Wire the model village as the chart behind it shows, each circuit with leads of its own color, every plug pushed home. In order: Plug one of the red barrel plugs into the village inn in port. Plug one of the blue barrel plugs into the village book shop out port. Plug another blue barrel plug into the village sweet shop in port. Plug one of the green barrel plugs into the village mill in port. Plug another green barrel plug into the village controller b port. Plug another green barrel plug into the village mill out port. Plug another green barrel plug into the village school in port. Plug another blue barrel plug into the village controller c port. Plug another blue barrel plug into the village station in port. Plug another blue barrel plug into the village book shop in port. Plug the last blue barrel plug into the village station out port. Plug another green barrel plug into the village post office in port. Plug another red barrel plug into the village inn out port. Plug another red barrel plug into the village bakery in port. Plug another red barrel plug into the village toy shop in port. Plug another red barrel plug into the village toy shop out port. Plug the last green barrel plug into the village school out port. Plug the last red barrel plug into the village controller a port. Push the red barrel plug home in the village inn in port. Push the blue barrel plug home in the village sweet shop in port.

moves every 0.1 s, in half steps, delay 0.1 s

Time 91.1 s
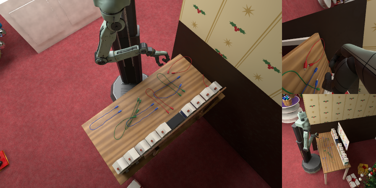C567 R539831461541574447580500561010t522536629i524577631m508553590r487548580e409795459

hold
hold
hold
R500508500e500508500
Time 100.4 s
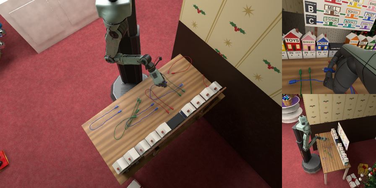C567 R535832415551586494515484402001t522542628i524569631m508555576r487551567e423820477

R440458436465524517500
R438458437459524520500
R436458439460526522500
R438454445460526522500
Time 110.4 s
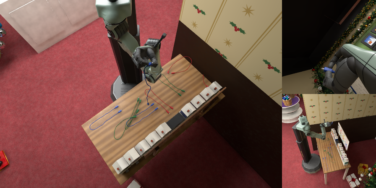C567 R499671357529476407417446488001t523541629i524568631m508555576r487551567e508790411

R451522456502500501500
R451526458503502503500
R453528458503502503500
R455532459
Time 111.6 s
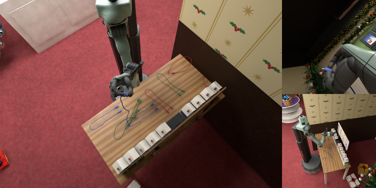C567 R471694331529482406419443486001t523541629i524568631m508555576r487551567e472807410

R463548466
R466550469502502501500
R468552470502502501500
R473554473505502503500
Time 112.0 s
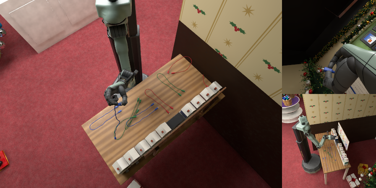C567 R463705324528485405420442486001t523541629i524568631m508555576r487551567e463812416

R476558475509504502500
R480560478513504501500
R485562481515504501500
R486562483515504501500
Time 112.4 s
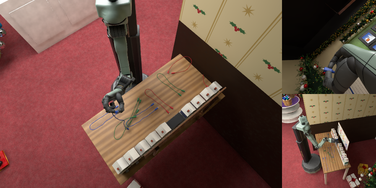C567 R458718319527492404421442483001t523541629i524568631m508555576r487551567e459816423

R485562481515504503500
R487562480515504503500
R485564481515504503500
R485564481515504501500
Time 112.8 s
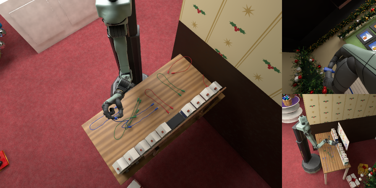C567 R455733315524503403421443479001t523541629i524568631m508555576r487551567e457818429

R485562481515504501500
R487562480515504503500
R487562480515504503500
R485564481516504500500
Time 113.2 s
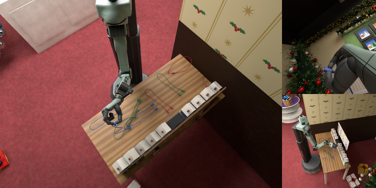C567 R451747310521514403421444475001t523541629i524568631m508555576r487551567e456820434

R485562481516504500500
R485562481515504503500
R485562481515504501500
R485562481515504501500
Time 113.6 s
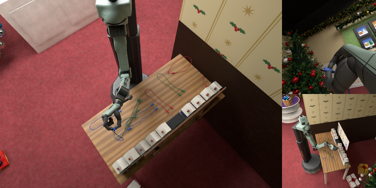C567 R448764305518526405420447471001t523541629i524568631m508555576r487551567e455821437

R487562480515504501500
R487564480515504501500
R485562481515504503500
R485562481515504503500
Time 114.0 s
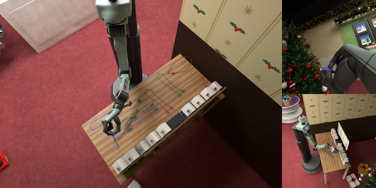C567 R445777301515535408420450468001t523541629i524568631m508555576r487551567e455821438

R485562481516504500500t501516492
R485562481516502500500
R487562480515502501500
R487562480515504501500
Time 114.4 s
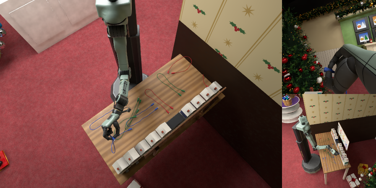C567 R441793297513547413419454463001t523541629i524568631m508555576r487551567e454821437

R485562479516504500500
R485562479516504500500
R485562479515504501500
R485562481515504501500
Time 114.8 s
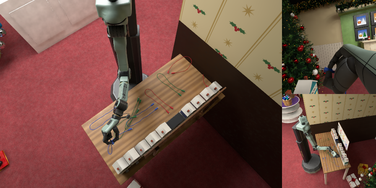C567 R438807292510557419418458460001t523541629i524568631m508555576r487551567e454820434

R485562481516504500500
R487562478516502500500
R487562478516502500500
R485564479516504500500
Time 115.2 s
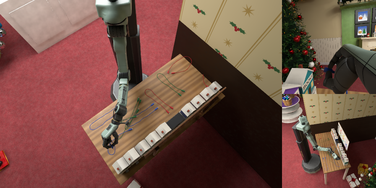C567 R435820288509565425418462458001t522541629i524568631m508555576r487551567e453819430

R485562479516504498500
R485562479516502498500
R485562479516502498500
R485562481516502498500
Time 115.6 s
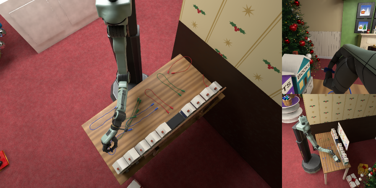C567 R431835284508574433416468455001t522541629i524568631m508555576r487551567e452817424

R485562481516502498500
R486562483516502498500
R490560482514502497500
R497556480512500497500
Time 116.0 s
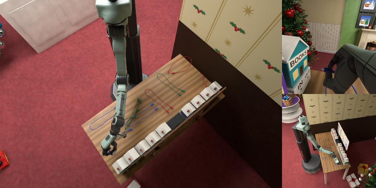C567 R428849280508581442415475453001t522541629i524568631m508555576r487551567e451813417

R504550481510500498500
R511538479
R517528477
R516520482
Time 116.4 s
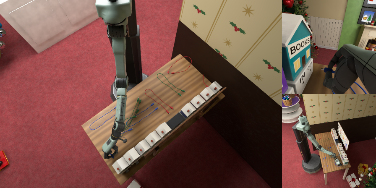C567 R430860275510584447415479452001t522541629i524568631m508555576r487551567e451807408

R512512489
R505504495
hold
hold
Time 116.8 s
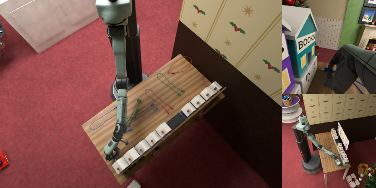C567 R432862273509584447415479452001t522541629i524568631m508555576r487551567e452806405

R503500495502498501500
R507500488505496503500
R511498485505496505500
R511498487505498503500
R510500489
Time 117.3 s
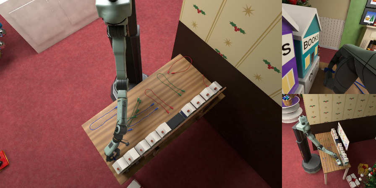C567 R433862271509586450417479449001t522541629i524568631m508555576r487551567e453803402

R510498489
R508498490
R508500490
R506500492
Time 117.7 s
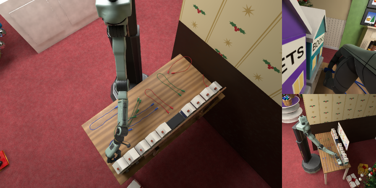C567 R435862269509586450417479449001t522541629i524568631m508555576r487551567e453801399

R506498492
R507500494
R507500496
hold
